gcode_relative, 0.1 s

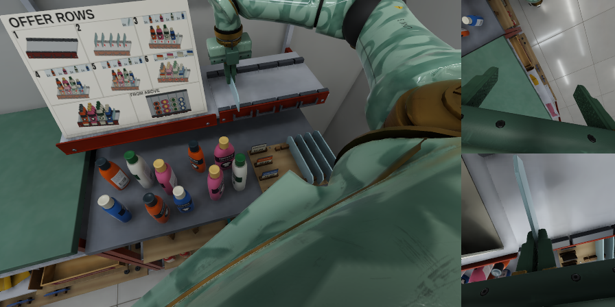R 495 -398 1059, 1 -5 -100, -47 -88 4, 3. L 325 379 1350, 1 1 -100, -43 90 0, 110. Base. Head -41 56. Camera 91 -46 1455, 42 -36 -83, -66 -75 0

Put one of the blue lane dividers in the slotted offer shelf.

T1 G91 G1 X10.8 Y-1.4 Z-3.2 A0.5 B-0.2 C0.6 S0.0
T2 G91 G1 X0.3 Y0.1 Z-0.1
